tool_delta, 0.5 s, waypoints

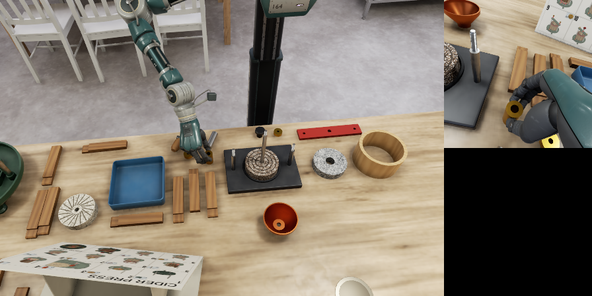R -73 863 637, 38 93 -3, -10 1 -100, 19, tips 15 30 124, 24 65 125, 6 64 125, -10 43 56, -22 41 51. Base. Camera 903, -2 79 61, 100 3 0

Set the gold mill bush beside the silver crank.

R500500501500500501508t500494500i500505500m500506500r500500500l500500500 B500500500
